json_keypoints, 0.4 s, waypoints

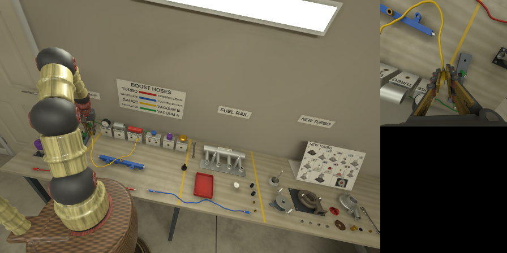R 601 192 994, 0 1 -100, -23 97 1, 13. Base. Camera -298 -264 1867, 75 -16 -64, -9 -98 15
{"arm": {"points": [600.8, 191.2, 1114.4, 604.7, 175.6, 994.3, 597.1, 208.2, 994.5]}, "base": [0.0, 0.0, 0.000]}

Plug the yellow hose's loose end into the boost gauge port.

{"arm": {"points": [654.2, 158.0, 1050.0, 653.8, 148.0, 929.9, 657.1, 168.1, 930.0]}}
